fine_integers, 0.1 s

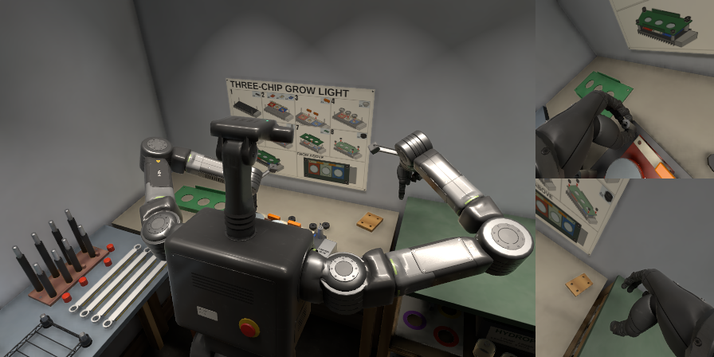R 539 -295 233, 0 0 -100, 100 -3 0, 66, tips 15 6 124, 24 87 126, 6 87 126, -10 40 66, -21 39 60. L 501 222 71, 16 -10 -98, -52 -86 0, 15, tips 15 -30 125, 24 -60 126, 6 -60 125, -10 -43 56, -22 -42 51. Base. Camera -460 -323 896, 76 37 -54, 39 -92 -7
53925,-29457,23269,-22490,-21920,16,6564,1486,638,12441,2403,8683,12553,629,8720,12559,-1021,4006,6580,-2127,3940,5960,50076,22191,7125,29613,-8218,2873,1497,1518,-2986,12488,2406,-5954,12594,567,-6011,12499,-979,-4275,5620,-2166,-4167,5111,0,0,0

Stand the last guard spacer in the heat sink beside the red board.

53910,-29466,23290,-22484,-21914,19,6578,1473,648,12442,2401,8700,12553,627,8737,12562,-1031,4026,6535,-2092,3945,5964,50059,22173,7132,29615,-8220,2874,2723,1518,-2186,12388,2406,-6954,12494,567,-6811,12499,-979,-4175,5820,-2166,-4067,5211,10,-5,0
